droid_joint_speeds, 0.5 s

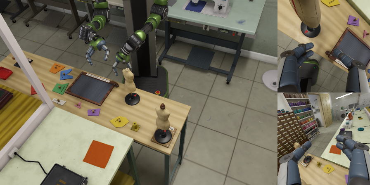R joints 5 15 100 72 -57 41, 750 -161 427, 98 14 -14, 12 -98 -14, 66, tips 0 -42 146, 12 41 147, -12 41 147. L joints -26 14 83 36 -56 106, 599 -80 154, 39 -11 -92, 10 -98 16, 52, tips 0 35 145, 12 -35 147, -12 -35 147. Torso joints 816. Base. Camera 1709 183 1338, -62 -10 -78, -5 100 -8

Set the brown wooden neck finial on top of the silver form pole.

[0.00, 0.00, 0.00, 0.00, 0.00, 0.00, 0.48, 0.000, 0.000, 0.000, 0.000, 0.000, 0.000, 0.000, 0.000, 0.000, -0.17, 0.26, -0.48, -0.37, 0.13, 0.87, 0.72, 0.000, -0.014, 0.000, 0.000, 0.013, 0.000, 0.000, 0.013, 0.000, 0.000, 0.000, 0.000, 0.000]
